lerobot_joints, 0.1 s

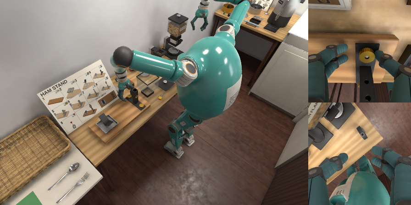R joints 85 104 -42 136 122 -97 -171, 278 -297 321, 1 1 -100, -63 -77 -2, 44, tips 0 -31 145, 12 30 147, -12 30 147. L joints -55 139 31 111 -64 46 -60, 326 375 57, -17 -1 -99, 0 -100 1, 49, tips 0 37 146, 12 -30 147, -12 -30 147. Torso joints 468. Base. Camera -352 883 1059, 40 -47 -79, -73 -69 4
{"right_j1.pos": 84.9, "right_j2.pos": 104.0, "right_j3.pos": -41.8, "right_j4.pos": 136.0, "right_j5.pos": 122.0, "right_j6.pos": -96.9, "right_j7.pos": -171.3, "right_grip.pos": 35, "right_thumb_x.pos": 0.0, "right_thumb_y.pos": -30.8, "right_thumb_z.pos": 145.3, "right_index_x.pos": 11.5, "right_index_y.pos": 30.0, "right_index_z.pos": 146.8, "right_middle_x.pos": -11.5, "right_middle_y.pos": 29.5, "right_middle_z.pos": 146.8, "left_j1.pos": -54.8, "left_j2.pos": 139.3, "left_j3.pos": 30.6, "left_j4.pos": 110.5, "left_j5.pos": -64.4, "left_j6.pos": 45.7, "left_j7.pos": -59.9, "left_grip.pos": 39, "left_thumb_x.pos": 0.0, "left_thumb_y.pos": 36.9, "left_thumb_z.pos": 146.2, "left_index_x.pos": 11.5, "left_index_y.pos": -29.7, "left_index_z.pos": 146.5, "left_middle_x.pos": -11.5, "left_middle_y.pos": -29.7, "left_middle_z.pos": 146.5, "t1.pos": 468.4, "forward.pos": 0.0, "left.pos": 0.0, "turn_left.pos": 0.0}

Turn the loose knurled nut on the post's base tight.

{"right_j1.pos": 84.9, "right_j2.pos": 104.0, "right_j3.pos": -41.8, "right_j4.pos": 136.0, "right_j5.pos": 122.0, "right_j6.pos": -96.9, "right_j7.pos": -171.3, "right_grip.pos": 35, "right_thumb_x.pos": 0.0, "right_thumb_y.pos": -31.4, "right_thumb_z.pos": 145.3, "right_index_x.pos": 11.5, "right_index_y.pos": 30.0, "right_index_z.pos": 146.9, "right_middle_x.pos": -11.5, "right_middle_y.pos": 29.4, "right_middle_z.pos": 146.9, "left_j1.pos": -53.6, "left_j2.pos": 138.1, "left_j3.pos": 29.2, "left_j4.pos": 112.7, "left_j5.pos": -66.0, "left_j6.pos": 45.3, "left_j7.pos": -58.8, "left_grip.pos": 37, "left_thumb_x.pos": 0.0, "left_thumb_y.pos": 33.9, "left_thumb_z.pos": 146.2, "left_index_x.pos": 11.5, "left_index_y.pos": -30.0, "left_index_z.pos": 146.6, "left_middle_x.pos": -11.5, "left_middle_y.pos": -30.0, "left_middle_z.pos": 146.6, "t1.pos": 468.4, "forward.pos": 0.1, "left.pos": 0.1, "turn_left.pos": 0.0}
